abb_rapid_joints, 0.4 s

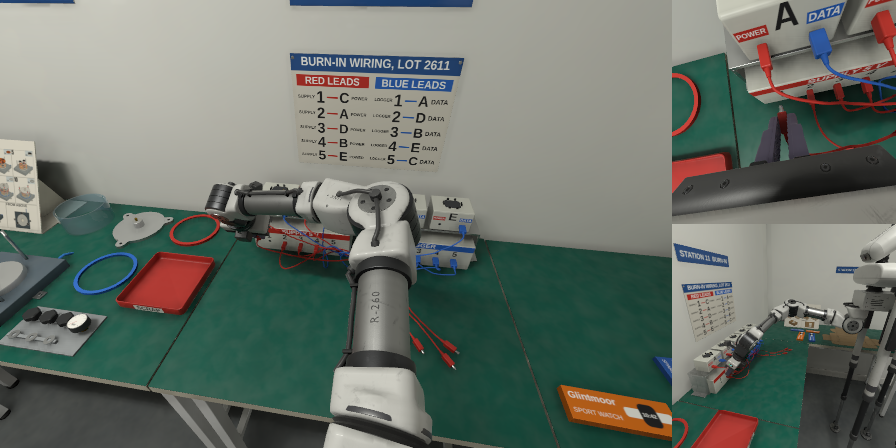R joints 8 101 -108 84 70 -67 85, 856 304 115, 54 -1 -84, -2 -100 0, 11. Torso joints 654. Base. Head 7 39. Camera 255 12 657, 77 10 -63, 13 -99 0
MoveAbsJ [7.9,101.4,-107.9,83.8,70.1,-67.2,84.7], vmax, fine, tool0;
g_MoveTo 10.7;
Set_torso [654.2];
Set_base [0.0,0.0,0.0];
Set_head [7.2,38.7];

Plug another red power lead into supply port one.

MoveAbsJ [5.4,95.4,-111.6,76.8,66.3,-62.4,84.0], vmax, fine, tool0;
g_MoveTo 0.0;
Set_base [0.1,-0.1,0.0];
